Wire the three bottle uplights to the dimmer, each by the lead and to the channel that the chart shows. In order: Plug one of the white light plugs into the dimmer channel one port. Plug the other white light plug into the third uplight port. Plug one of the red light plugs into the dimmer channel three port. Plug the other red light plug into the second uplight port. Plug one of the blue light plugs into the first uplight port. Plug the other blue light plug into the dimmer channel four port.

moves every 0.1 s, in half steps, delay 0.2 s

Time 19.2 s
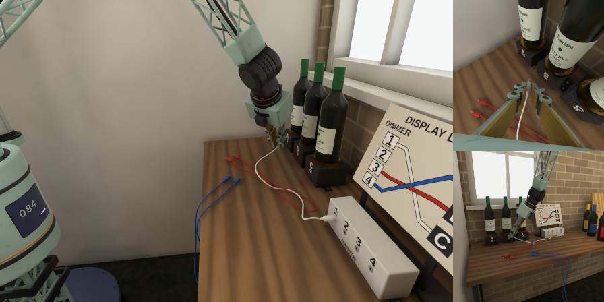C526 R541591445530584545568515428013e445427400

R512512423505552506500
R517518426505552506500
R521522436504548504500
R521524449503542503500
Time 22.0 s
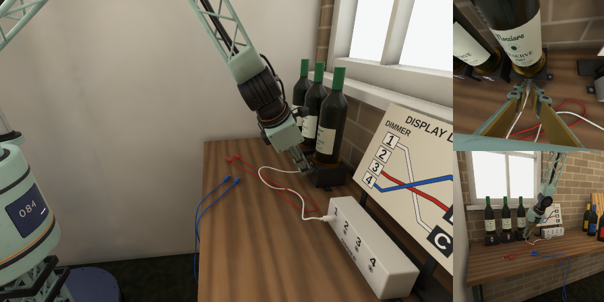C526 R557601419548584526508526404013e450433393

R501498501500500500500
hold
hold
hold
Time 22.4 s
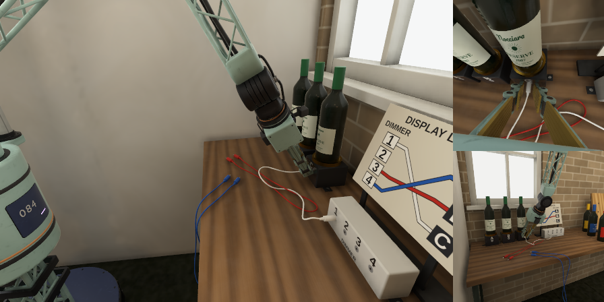C526 R557601419549583526507526404028e449433394

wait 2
R489484499
R476468500500498500500
R469458504497484500500
R467466508497470500500
R461472513496458501500
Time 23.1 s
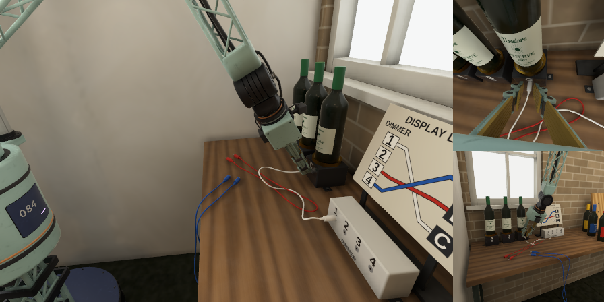C526 R554596419549583527510526404028e446427393

R458474522494450500500
R457480527494448500500
R457484530497448500500
R458490534496446501500
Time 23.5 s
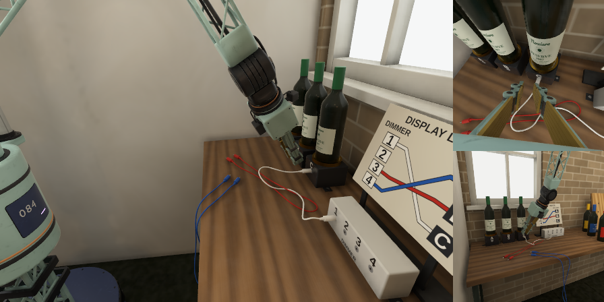C526 R546589423540584537540520411028e442422390

R458496537496446501500
R458500540496446501500
R461502540496448498500
R462504542496448498500
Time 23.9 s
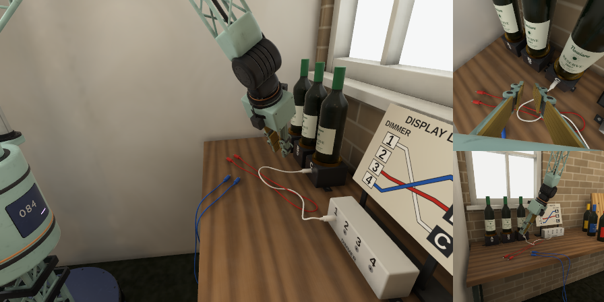C526 R537587431525585546571516432028e442422391

R462504542497448497500
R462506542499448499500
R463504543499448499500
R464506540499448496500
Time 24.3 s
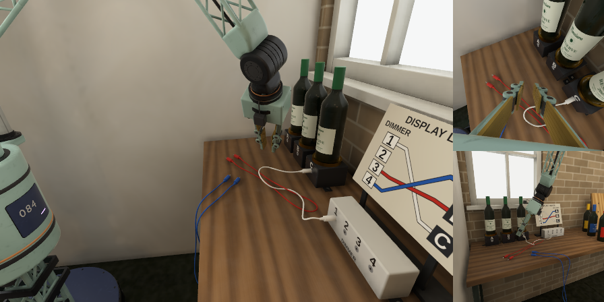C526 R528587439509587549592511463028e444425395

R464510540499448496500
R464512540500448497500
R465514542502448496500
R464518537502450496500
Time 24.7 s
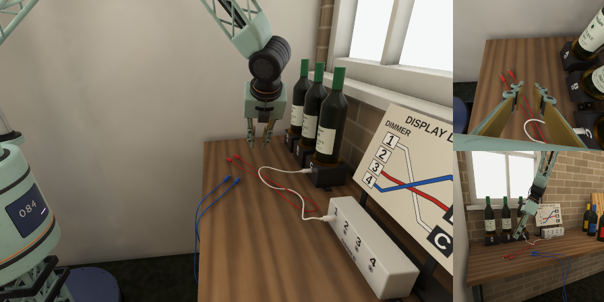C526 R520589448493588548600507502028e446429401

R465522536502452496500
R471526531502454496500
R476524527502460496500
R481524517500468497500
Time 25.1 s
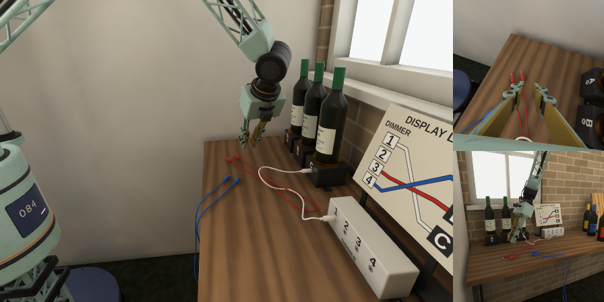C526 R512593457479588543592503538028e449434409

R487522512501476499500
R491512508501484499500
R494508502501490499500
hold
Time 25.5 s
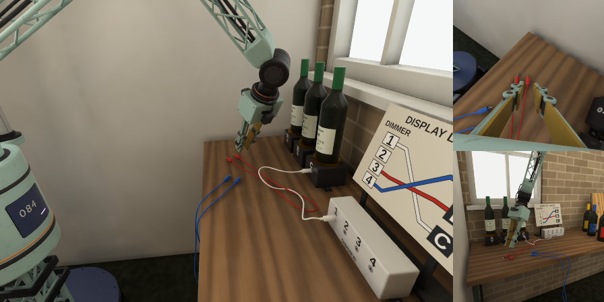C526 R509598460472588538581500558028e451439413

R500504500
hold
hold
R495510507
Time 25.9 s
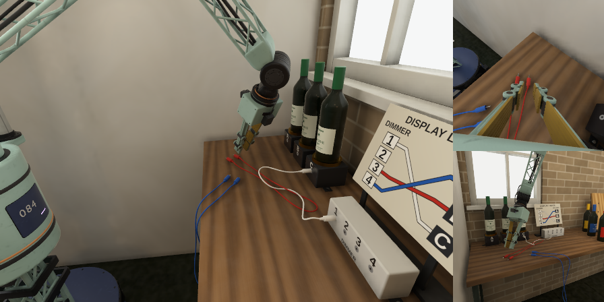C526 R508598460471588538579500561028e451439413

R489522515500498500500
R486528520
R488526519500498500500
R491524514
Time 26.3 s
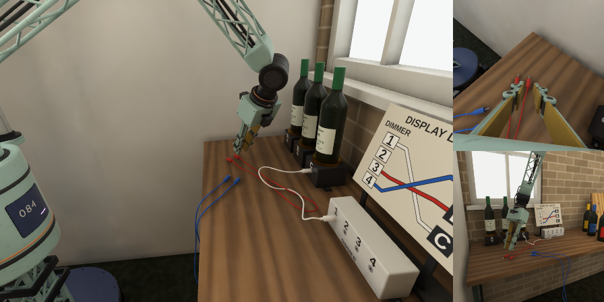C526 R507602463471588538579500562028e452441415

R494526508
R496520504
R497514503
R499508501
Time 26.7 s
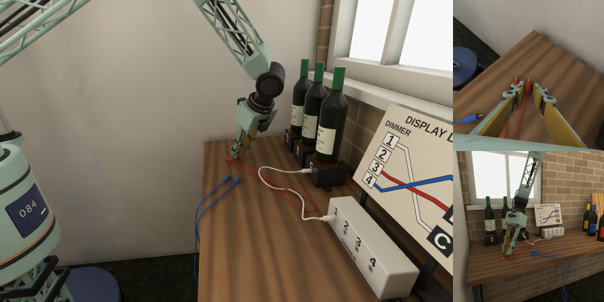C526 R505607465470588537578500562028e453444417

R500504500
hold
R501500499500500500472
hold
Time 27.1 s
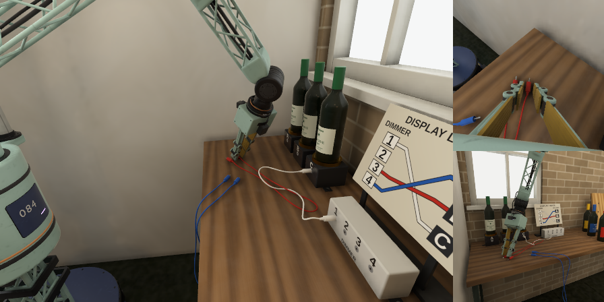C526 R504609465471588537578500562028e454445417

R500500500
hold
hold
hold
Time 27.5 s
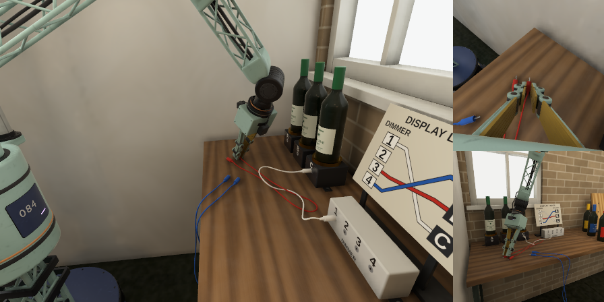C526 R504609465471588537578500562013e454445417

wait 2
R503480497500502500500
R509458492500506500500
R518438481499518501500
R527436468499530501500
R540442446500540503500
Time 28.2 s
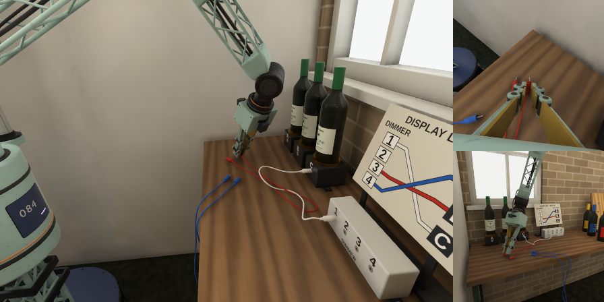C526 R506603464473588538581500559013e451439415

R551456425501544501500
R558476414501546501500
R556490410501546501500
R552498405500546500500
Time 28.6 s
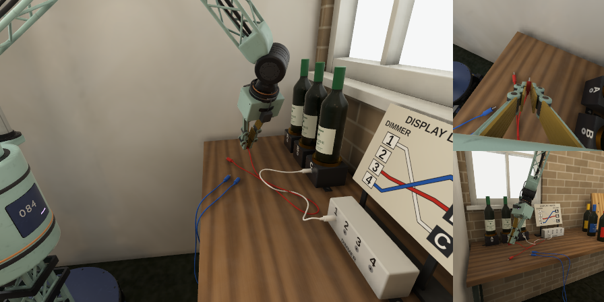C526 R516591451484588545595501532013e448431401

R547502402497548500500
R540500400497548500500
R535502397497548500500
R526502394497548500500
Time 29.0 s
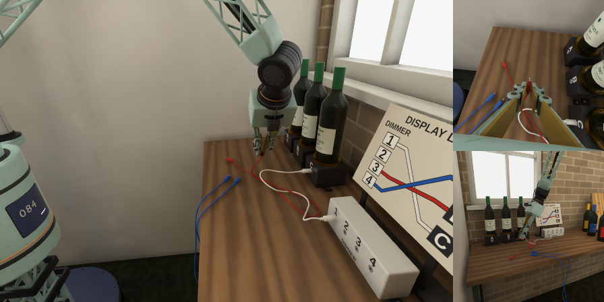C526 R527591430499588548600503496013e447430387

R523500394497546500500
R518500393497546500500
R515502393497548500500
R513502395497548500500
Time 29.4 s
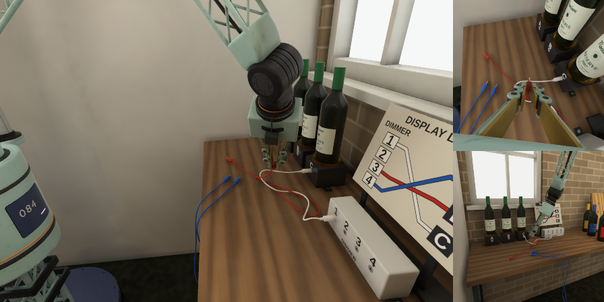C526 R533591407515587546592504462013e444426374

R515502393497546500500
R514500392499546501500
R514502392499548501500
R515502393497548503500
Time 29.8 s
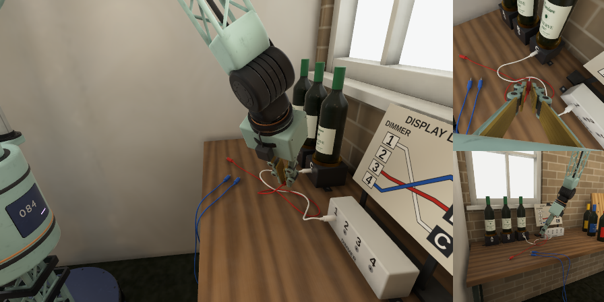C526 R536591384530587539573506432013e440423362

R516504395496548501500
R518506393497548500500
R522512398497546500500
R527518410497542500500
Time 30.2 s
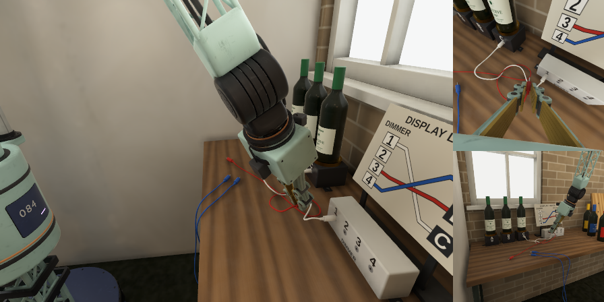C526 R539592360540588527544507411013e438423354

R531524427497538500500
R531526448496532498500
R530526468496524498500
R524520484496514498500
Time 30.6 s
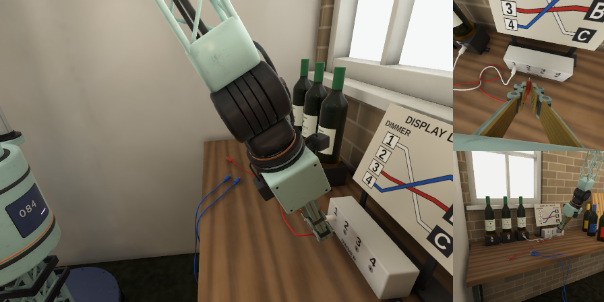C526 R545596341545588515516509402013e440428349

R517512495
R510506499
hold
hold
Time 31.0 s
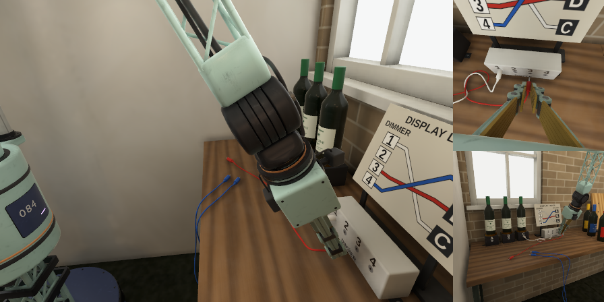C526 R549600338547588510507507401013e443431349

hold
R507502502
R514502504
R517502504
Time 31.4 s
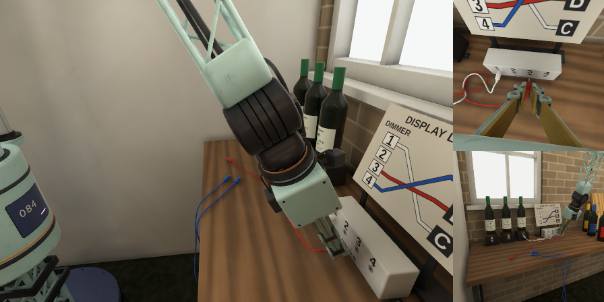C526 R550600338547588510507507401013e443431349

R515498502
R517496501
R517498501
R517498501
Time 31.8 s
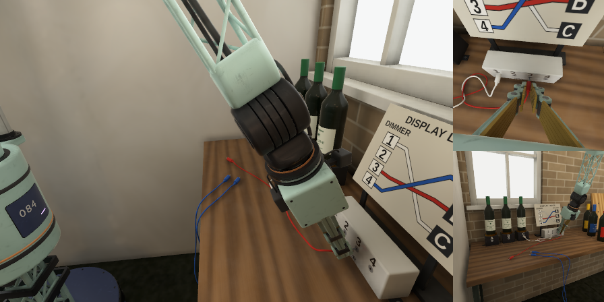C526 R553601338547588510507507401013e444433350

R517498501
R517498501
R518498503
R517498501
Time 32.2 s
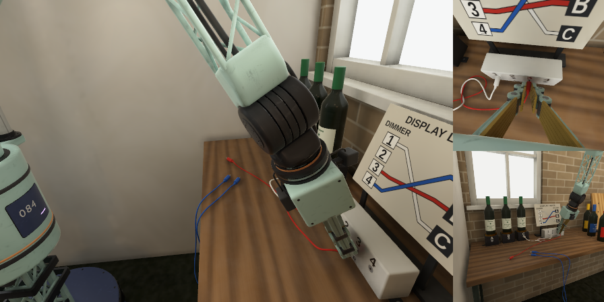C526 R555601338546588510507507401013e445434350

hold
R510498502
hold
hold
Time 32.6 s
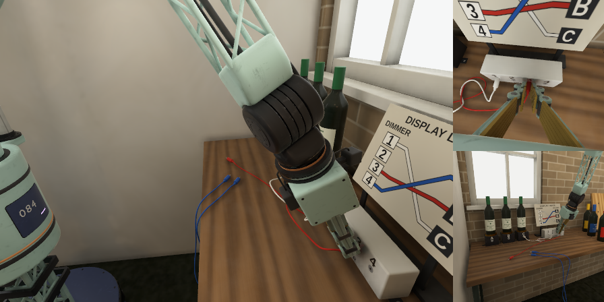C526 R556601338547588510508507401013e445434350

R504500502
R500500500501500499515
hold
hold
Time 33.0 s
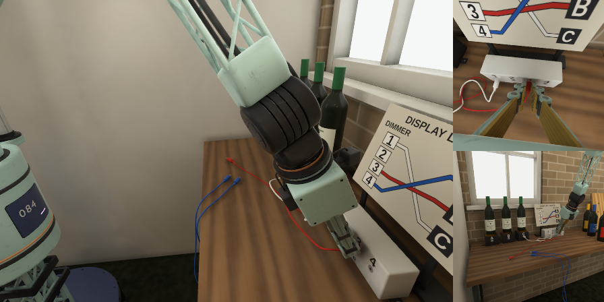C526 R556601338547588510507507401013e445434350

hold
hold
hold
R487484501
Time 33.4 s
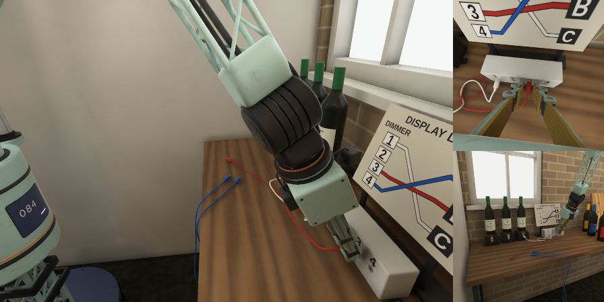C526 R556601339547588510507507401028e445434350

R473464503500498500500
R461446513499484499500
R451448530500468500500
R446458556499458501500
R444468582500450503500
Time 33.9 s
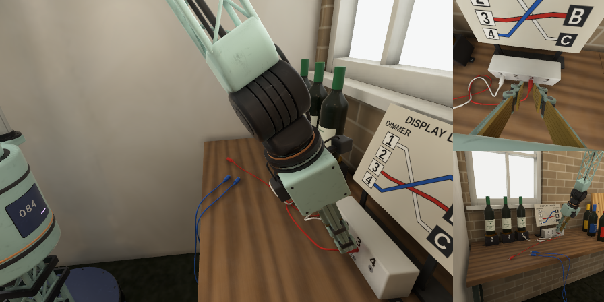C526 R550592341547587513515506401028e438424351

R450484598500446503500
R456496601501446501500
R458502607503446503500
R461504607503446503500
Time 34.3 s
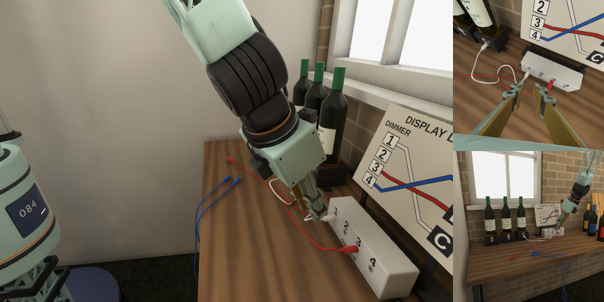C526 R538586358540588526549503413028e435418356

R460504605503446503500
R460504605501446501500
R461504607501446501500
R462502605503446503500
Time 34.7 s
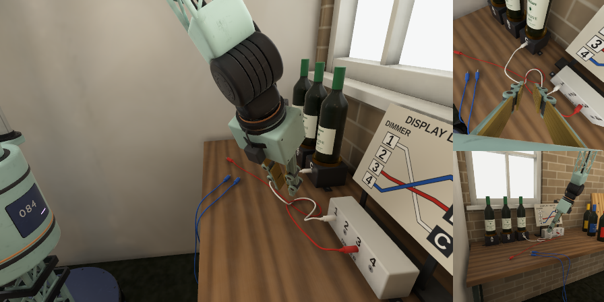C526 R529587381527588538579502438028e436418364

R462504605503446503500
R460504605501448501500
R460504605503448500500
R461502604503448500500
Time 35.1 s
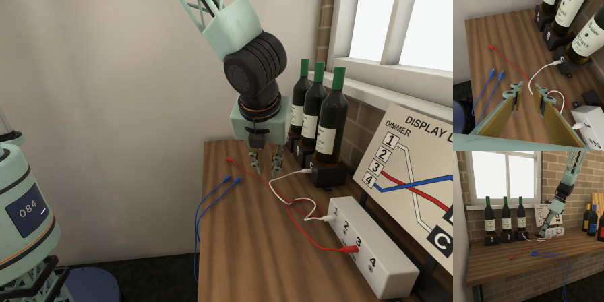C526 R521587403511589545596502473028e439420375

R463504603503448500500
R460504602501448501500
R460510602501448501500
R461516601503448500500
